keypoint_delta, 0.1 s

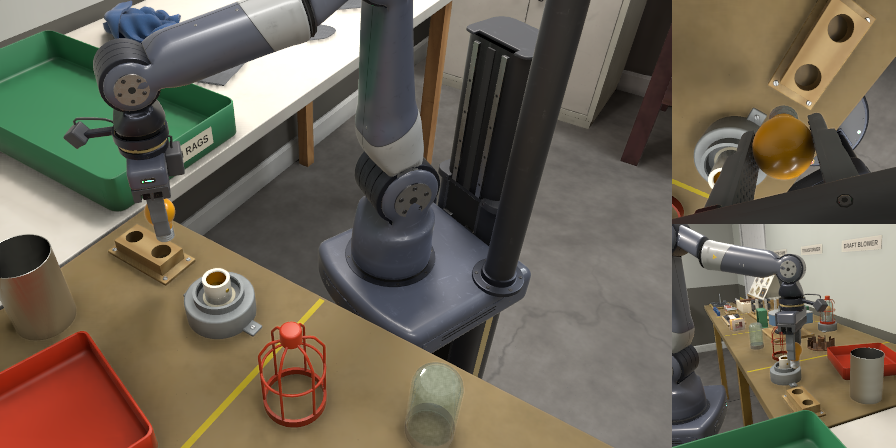R -248 579 677, 0 100 1, -25 -1 97, 41. Camera 705, 0 66 75, 100 0 0

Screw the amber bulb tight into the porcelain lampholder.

R537494470505500504498501490
